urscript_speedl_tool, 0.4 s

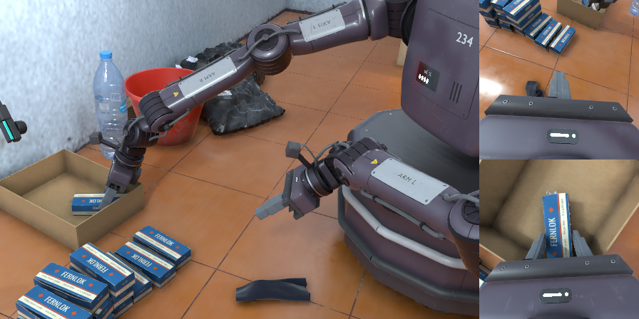R -305 760 1054, -46 89 -4, -6 1 100, 50. L 71 638 854, -73 67 12, 15 0 99, 0. Camera 798, 2 52 86, 100 -4 0

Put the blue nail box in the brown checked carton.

speedl(in_tool([-0.001, 0.000, 0.005, 0.00, 0.00, 0.00]), a=5) # right
rq_move(105) # right
speedl(in_tool([0.000, 0.000, 0.000, 0.00, 0.00, 0.00]), a=5) # left
rq_move(255) # left
